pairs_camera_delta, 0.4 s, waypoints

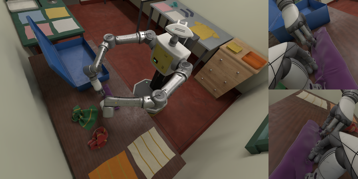R -290 17 1101, 4 44 89, 42 81 -42, 34, tips 14 26 135, 26 76 136, 7 76 135, -11 43 71. L -220 147 1029, 3 42 91, 63 70 -34, 35, tips 14 -25 134, 26 -76 135, 7 -76 136, -11 -43 71. Base. Camera 1776, 14 -53 -84

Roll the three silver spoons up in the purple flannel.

R: position x=+2 y=-13 z=-25 rotation rx=-0.6 ry=-1.6 rz=+0.0 grip=+15 thumb thumb_x=-1 thumb_y=-8 thumb_z=-1 index index_x=+0 index_y=+8 index_z=+0 middle middle_x=+0 middle_y=+8 middle_z=+0 ring ring_x=+1 ring_y=+1 ring_z=+0 | L: position x=+2 y=-12 z=-24 rotation rx=-0.8 ry=-0.5 rz=+1.7 grip=+15 thumb thumb_x=-1 thumb_y=+8 thumb_z=+0 index index_x=+0 index_y=-8 index_z=+0 middle middle_x=+0 middle_y=-8 middle_z=+0 ring ring_x=+0 ring_y=+0 ring_z=+0 | base forward=+0 left=+0 turn_left=+0.0
